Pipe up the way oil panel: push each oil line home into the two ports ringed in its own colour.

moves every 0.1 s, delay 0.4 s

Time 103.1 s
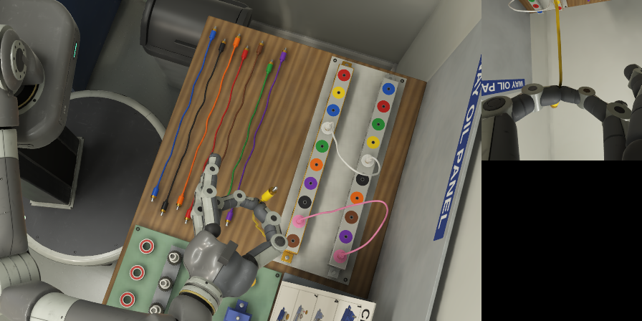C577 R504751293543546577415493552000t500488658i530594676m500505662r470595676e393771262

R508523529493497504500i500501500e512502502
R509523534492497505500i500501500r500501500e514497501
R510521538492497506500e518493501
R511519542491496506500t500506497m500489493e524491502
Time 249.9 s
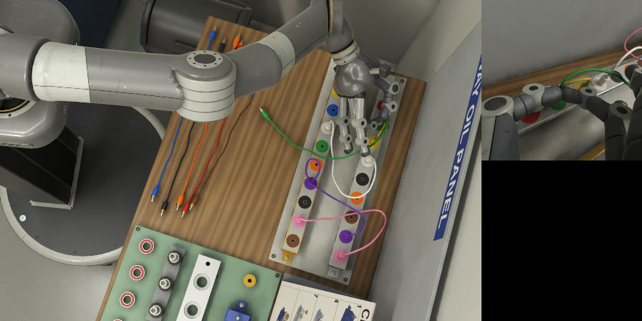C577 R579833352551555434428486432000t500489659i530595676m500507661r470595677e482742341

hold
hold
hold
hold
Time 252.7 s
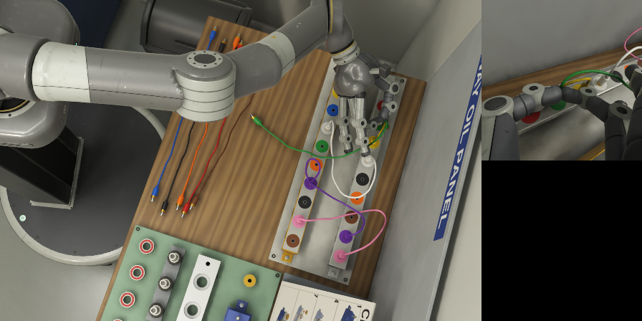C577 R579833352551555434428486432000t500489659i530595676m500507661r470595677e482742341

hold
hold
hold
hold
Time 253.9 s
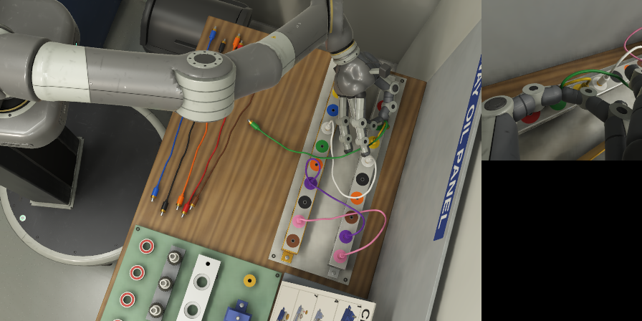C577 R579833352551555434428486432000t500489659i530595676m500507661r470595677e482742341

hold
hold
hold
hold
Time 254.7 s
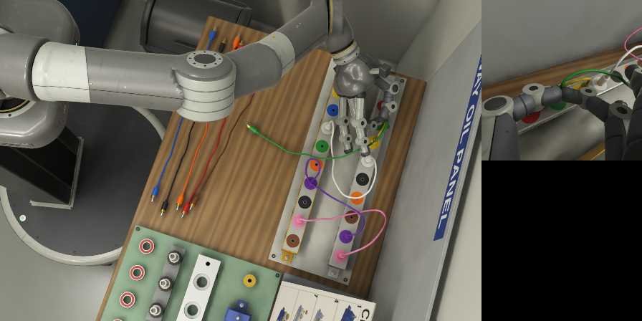C577 R579833352551555434428486432000t500489659i530595676m500507661r470595677e482742341

hold
R500500500
R500495500
R501489500
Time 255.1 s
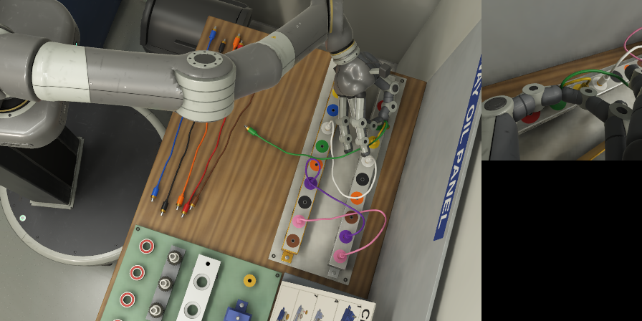C577 R579833352551555434428486432000t500489659i530595676m500507661r470595677e482742341

R504488499t500508495i500499501m500488493r500499500
R507491498t500505497m500491496
R506496499
Rm500491495
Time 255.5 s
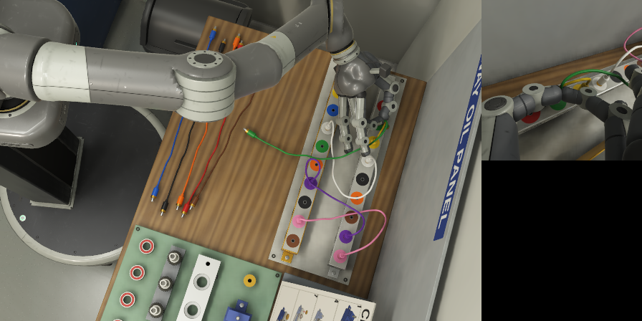C577 R579832352551555434428486432000t500489659i530595676m500507661r470595677e482740340

hold
Rr500501500
hold
hold
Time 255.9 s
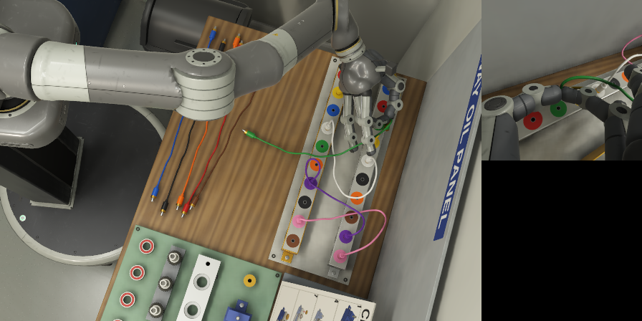C577 R581829352551556434428486432000t500488659i530594677m500507661r470594677e482740341

hold
hold
hold
hold
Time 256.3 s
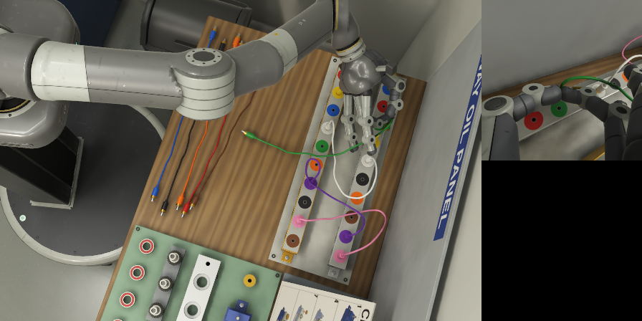C577 R581829352551555434428486432000t500488659i530594677m500507661r470595677e482740341

hold
hold
hold
hold
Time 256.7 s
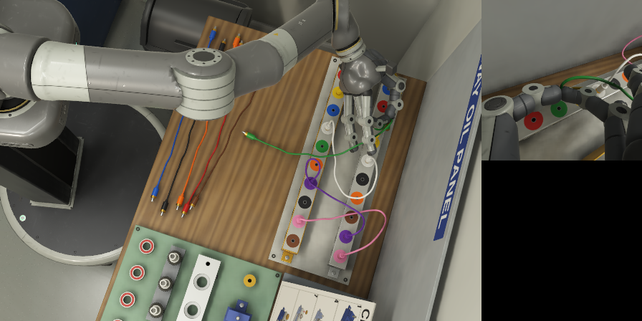C577 R581829352551555434428486432000t500488659i530594677m500507661r470595677e482740341

hold
hold
hold
hold
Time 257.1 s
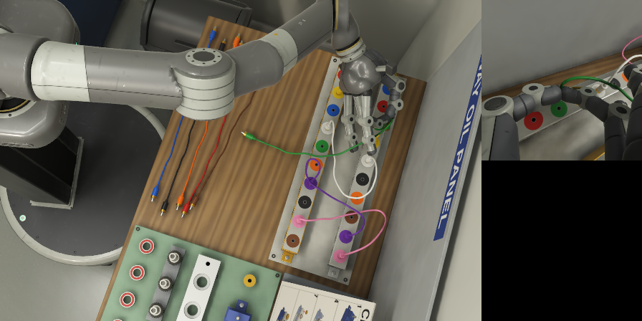C577 R581829352551555434428486432000t500488659i530594677m500507661r470595677e482740341

hold
hold
hold
hold
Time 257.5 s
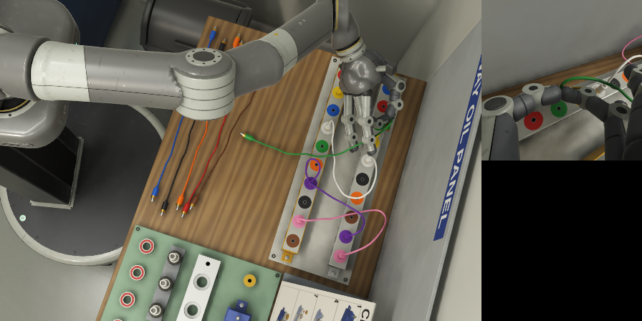C577 R581829352551555434428486432000t500488659i530594677m500507661r470595677e482740341

hold
hold
hold
hold
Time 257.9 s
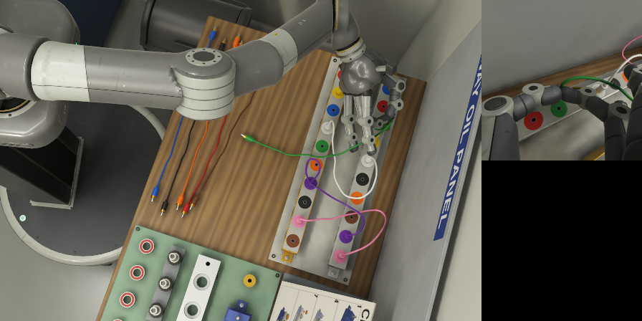C577 R581829352551555434428486432000t500488659i530594677m500507661r470595677e482740341

hold
hold
hold
hold
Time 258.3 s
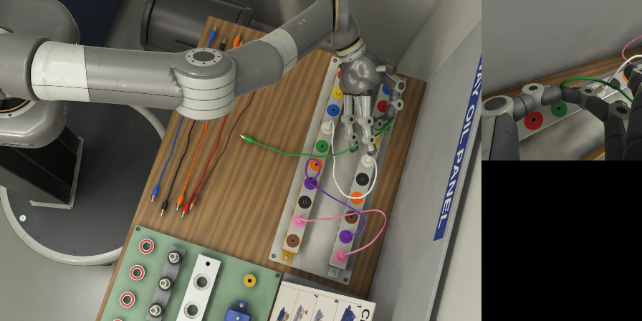C577 R581829352551555434428486432000t500488659i530594677m500507661r470595677e482740341

hold
hold
Rt500506496
hold
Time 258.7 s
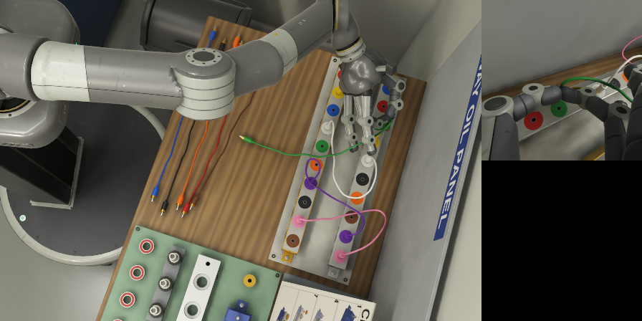C577 R581829352551555434428486432000t500488659i530594677m500507661r470595677e482740341

hold
hold
hold
hold
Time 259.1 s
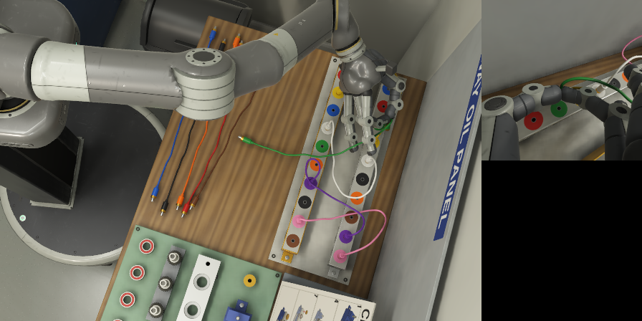C577 R581829352551555434428486432000t500488659i530594677m500507661r470595677e482740341

hold
hold
hold
hold
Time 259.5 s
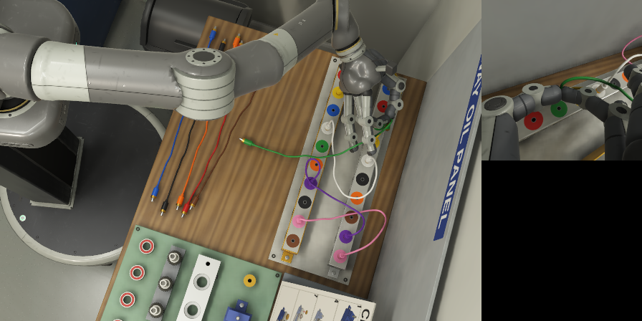C577 R581829352551555434428486432000t500488659i530594677m500507661r470595677e482740341

hold
hold
hold
hold
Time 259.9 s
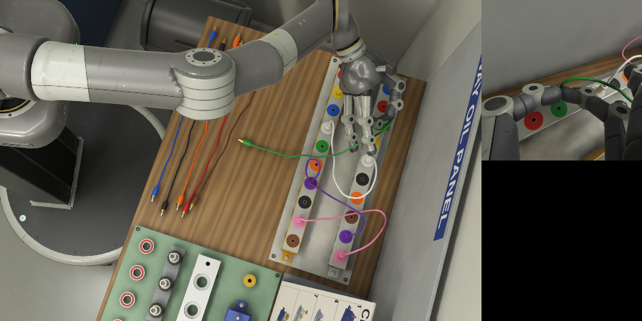C577 R581829352551555434428486432000t500488659i530594677m500507661r470595677e482740341

hold
hold
hold
hold
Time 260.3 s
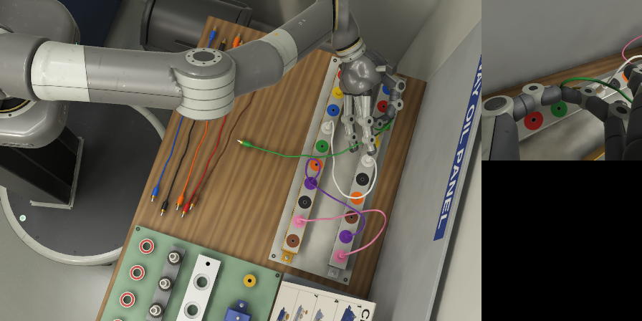C577 R581829352551555434428486432000t500488659i530594677m500507661r470595677e482740341

hold
hold
hold
hold
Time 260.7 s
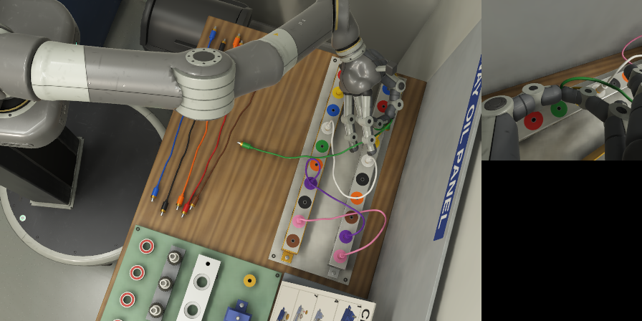C577 R581829352551555434428486432000t500488659i530594677m500507661r470595677e482740341

hold
hold
hold
hold
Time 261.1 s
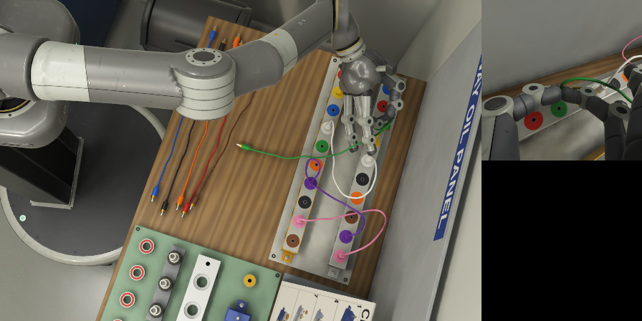C577 R581829352551555434428486432000t500488659i530594677m500507661r470595677e482740341

hold
R499500503502500502500
R498500505504501504500
R498500507507502506500
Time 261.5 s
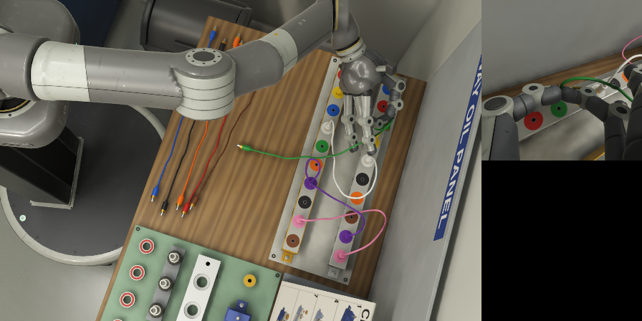C577 R581829352551555434428486432000t500488659i530594677m500507661r470595677e482740341

R497501509508502508500
R498501507509501508500
R499502504508501508500t500507496i500501499m500490494
R499502501506501506500t500508495m500489493
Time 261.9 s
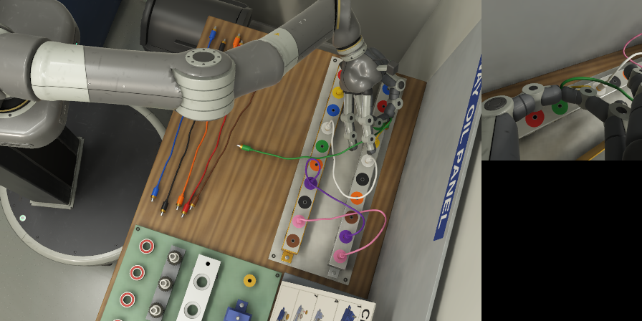C577 R580829354547562437428486432000t500488659i530594677m500507661r470595677e482739340

R500503501505501504500t500506496m500492495
hold
R500500499501500501500
hold
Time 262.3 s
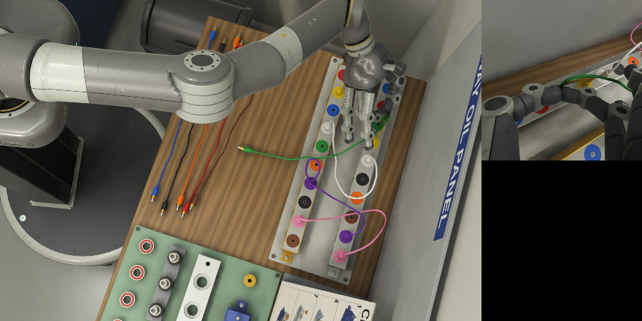C577 R579830357538574444428486432000t500488659i530594676m500507661r470595677e482739339

hold
hold
hold
hold
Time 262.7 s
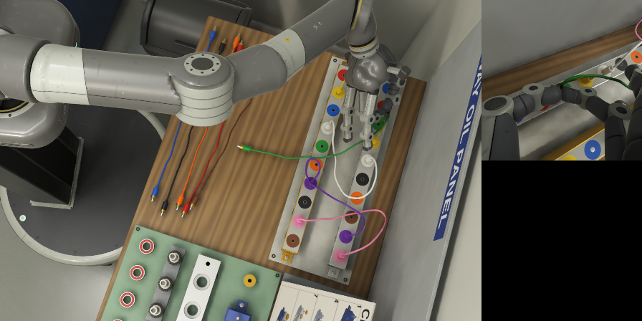C577 R580830356536576446428486432000t500488659i530595676m500507661r470595677e482739338

hold
R499501498
R499502496
R499503497m500491494
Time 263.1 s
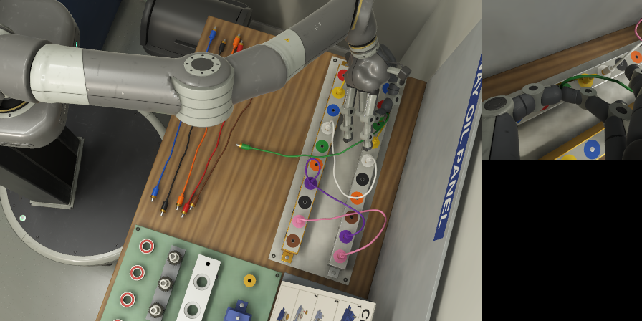C577 R580830356536576446428486432000t500488659i530595676m500507661r470595677e482739338

R500505499t500507496m500489494
R500506499t500508495m500488493e501506500
R500507499m500486492e501507500
R500508499t500509495e501506501
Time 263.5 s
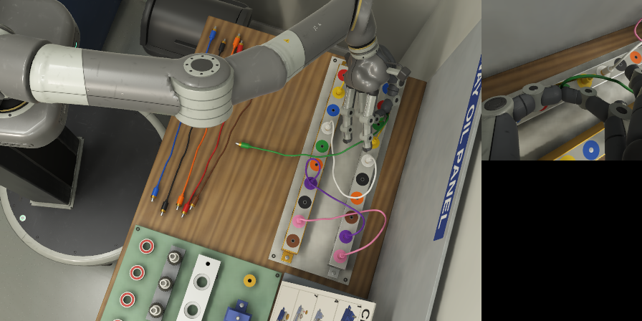C577 R579830356537576446428486432000t500489659i530595676m500507661r470595677e482739338

R500509498t500507496i500503499m500489494r500503498e501505501
R499509496t500504498i500508496m500493497r500508496e500505497
R499509493i500512494r500512493
R499510492i500512493r500513493
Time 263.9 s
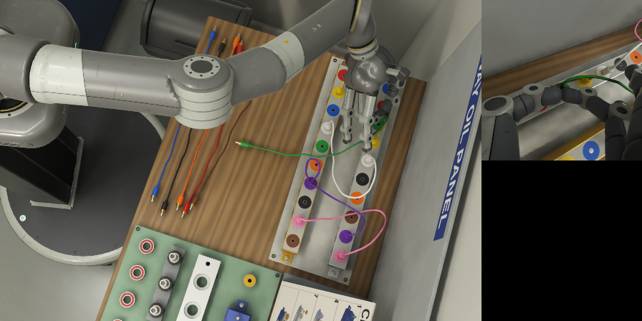C577 R579831356537576446428487432000t500489658i530595676m500508661r470595677e482740338

R498510493i500510494r500510494
R499510495
Ri500505497r500504497
hold
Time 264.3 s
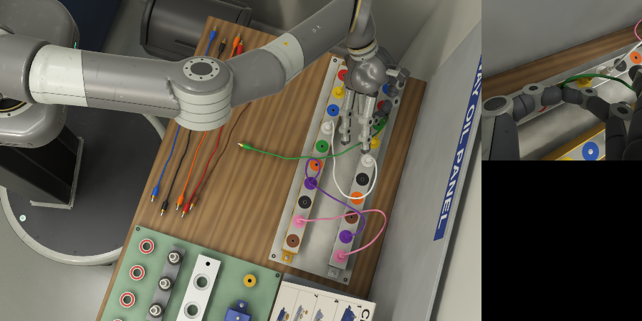C577 R579831354537576446428487432000t500489658i530604672m500508660r470603672e481740336

hold
R499505501
R499501501
R500498500
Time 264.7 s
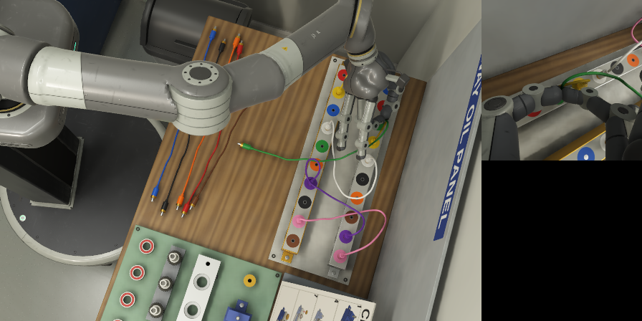C577 R579831352537576446428487432000t500489658i530612667m500508660r470611667e481740335

R501495499r500501500
R501496499t500504498m500492496
Rt500505498i500497502m500491495r500497502
Rt500505497i500493505r500494504
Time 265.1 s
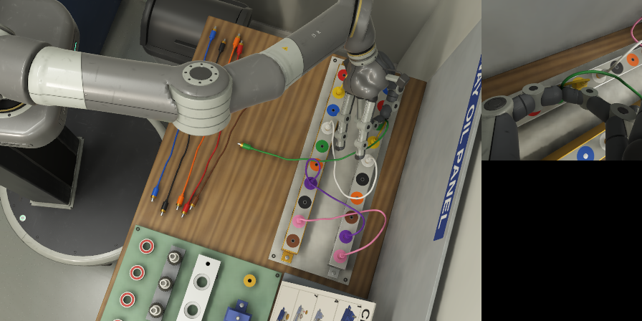C577 R579830353537576446428486432000t500489658i530613666m500508661r470613666e481739335

Ri500492505r500492505
Ri500492505r500492505
R500500502i500493504r500492505
R501501503i500493504r500493504
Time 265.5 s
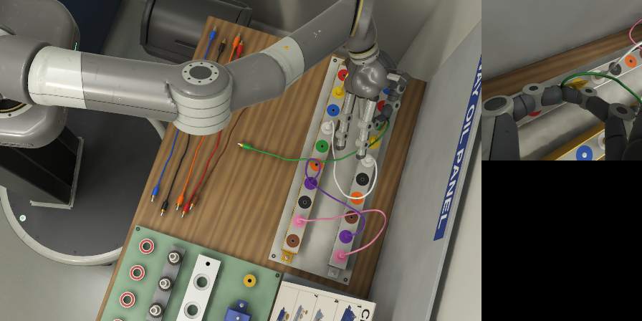C577 R579829353536576446428486432000t500489658i530611668m500508662r470611668e481739335

Ri500494503r500494503
Ri500495502
Rr500497501
R500500500i500496501r500497501
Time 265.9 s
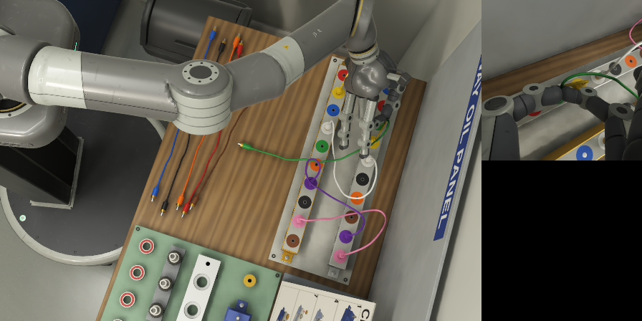C577 R579829353536576446428486432000t500489658i530603673m500508662r470603673e481739335

Rr500497501
hold
R499501499
R499502499
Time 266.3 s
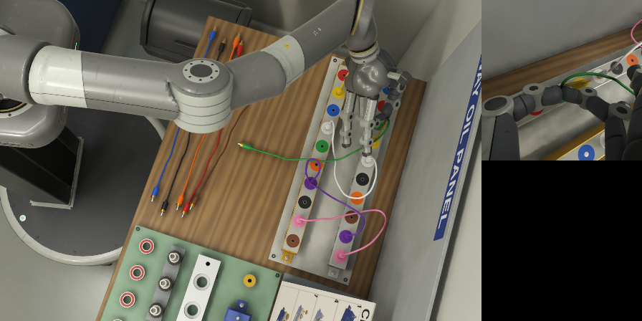C577 R579830353536576446428486432000t500489658i530596675m500508662r470597675e481739336

R500503499
R500503500
R500503500r500499500
R500504500t500506497m500489494
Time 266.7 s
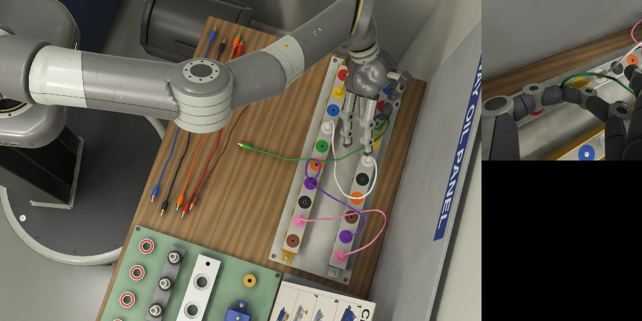C577 R579830353536576446428486432000t500489658i530594676m500508662r470595676e481739335

R499505499t500507496m500488493
R499506498t500508496m500487492
R499506498t500509495m500485491
R499506499m500484490
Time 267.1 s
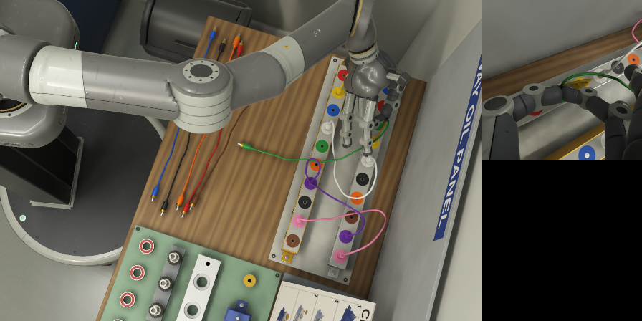C577 R579831353537576446428486432000t500489658i530594676m500508662r470594676e481740336

R500506499t500510494m500483489
hold
hold
hold
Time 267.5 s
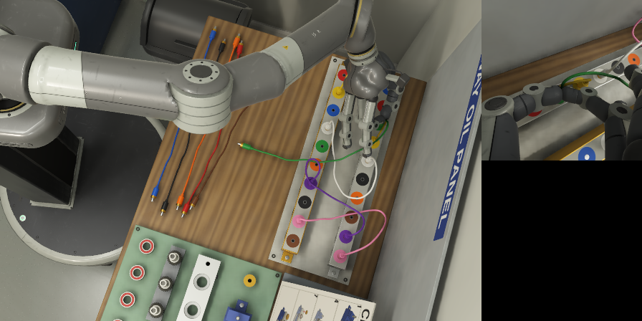C577 R579831353537576446428486432000t500489658i530594676m500508662r470594676e481740335

R499509501
R499513501
R499516501
R500515500
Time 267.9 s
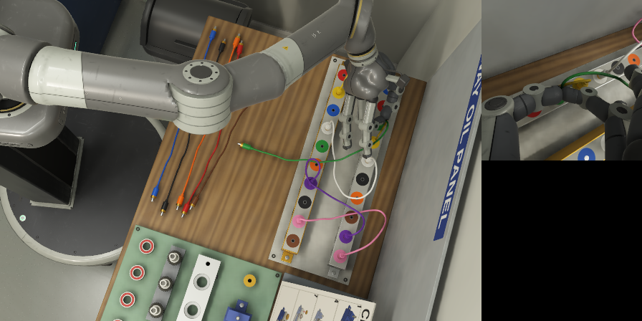C577 R579832352537576446428486432000t500489658i530594676m500508661r470594676e481740335

Rt500509495
hold
hold
R499508499
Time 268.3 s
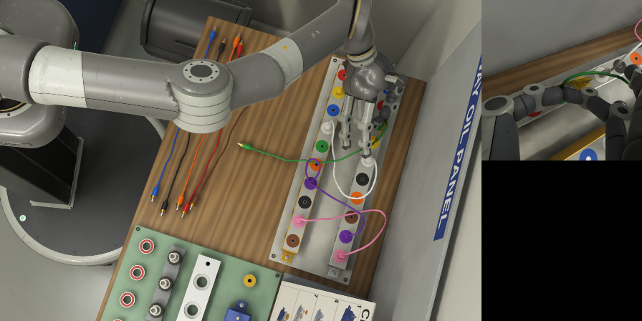C577 R579833353537575446428487432000t500490657i530594676m500509661r470594676e482741336

R500504499i500501500m500482491r500501500
R500503499t500504497i500508497m500489493r500508496
Rt500496499i500520489m500500497r500517491
Rt500491501i500523487m500508499r500522487
R500502500t500490501i500519487m500510500r500518489
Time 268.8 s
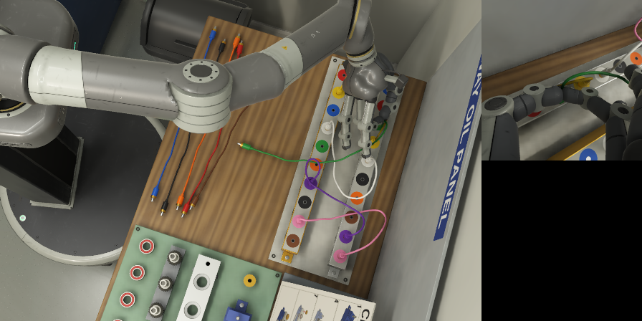C577 R579833353537576446428486432000t500490657i530594676m500509661r470594676e481740336

Ri500514489m500510501r500514490
Rt500496500m500504500r500510492
Rm500501500
hold
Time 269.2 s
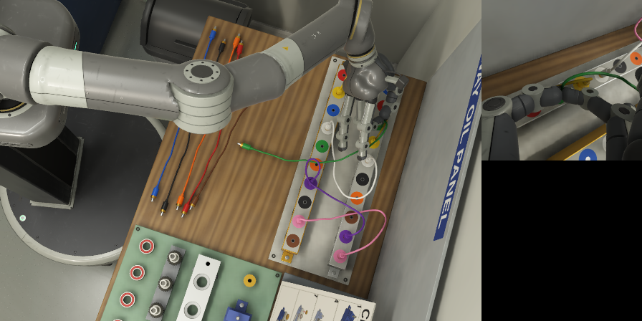C577 R579834353536576446428486432007t500484657i530617664m500514659r470615665e481741336

Rr500501499
R500499501
R499494504501500500500
R498487509503500499500e498492495
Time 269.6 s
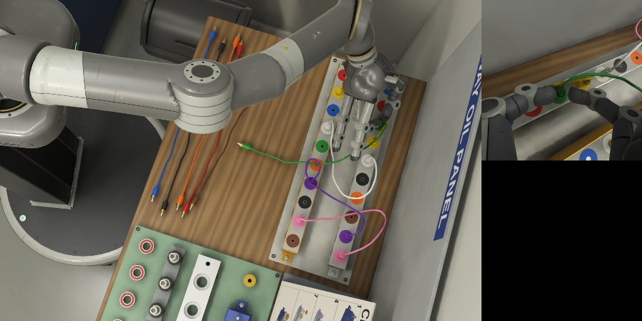C577 R579833353536576446428486432015t500480657i530624657m500518660r470625657e481741336

R500479514508500498500e497488490
R503474518512500497500e495485486
R504471520515500497500e494483484
R505468520516500497500e493485482
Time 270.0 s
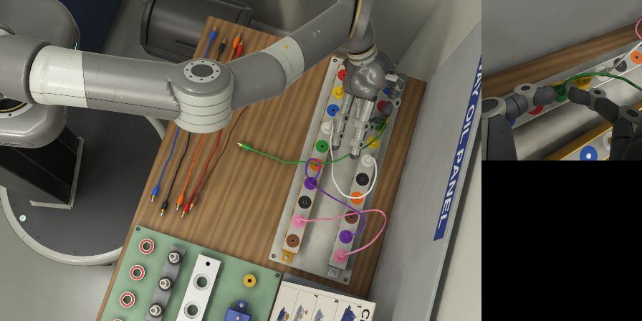C577 R579831355537577448428488432015t500480657i530624657m500518660r470624657e481739335

R505465518517500497500
R504464517517500497500
R503464516514500497500
R503465516512500497500
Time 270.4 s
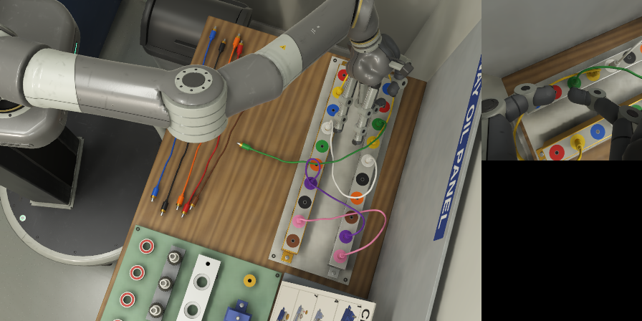C577 R580818364541584465428506431015t500480657i530624657m500518660r470624657e478732328

R503473513509500498500e495493492
R503481508506500499500e497497495
R501492503e499500497
Re499500498
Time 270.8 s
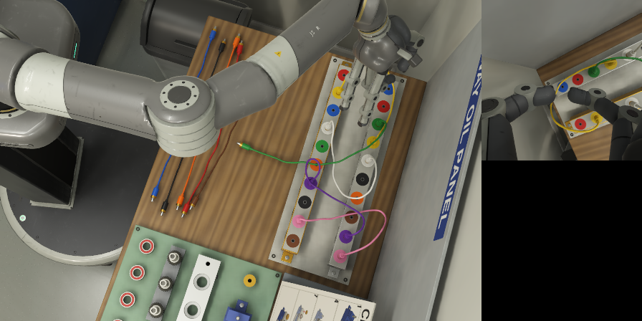C577 R582802372545588484428525435015t500480657i530624657m500518660r470625657e475725322

hold
hold
R496500498501503500500t500497500m500503500
R492501497502508501500
